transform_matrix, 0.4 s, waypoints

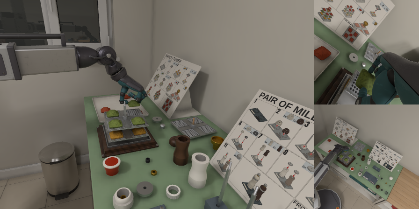R 689 333 126, -4 -2 -100, 97 26 -4, 18, tips 17 21 106, 17 75 105, 7 32 70, -8 29 64, -17 31 57. Base. Camera 744 -416 452, 6 92 -40, 100 -4 4
matrix: -0.257 0.966 -0.036 0.689 0.966 0.256 -0.025 0.333 -0.015 -0.041 -0.999 0.126; gripper: 0.018; thumb: 0.017 0.021 0.106; index: 0.017 0.075 0.105; middle: 0.007 0.032 0.070; ring: -0.008 0.029 0.064; little: -0.017 0.031 0.057
base: 0.000 0.000 0.000

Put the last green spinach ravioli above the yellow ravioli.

matrix: -0.249 0.968 -0.032 0.689 0.968 0.248 -0.036 0.329 -0.026 -0.040 -0.999 0.118; gripper: 0.003; thumb: 0.017 0.031 0.102; index: 0.019 0.065 0.102; ring: -0.008 0.029 0.063; little: -0.016 0.030 0.058
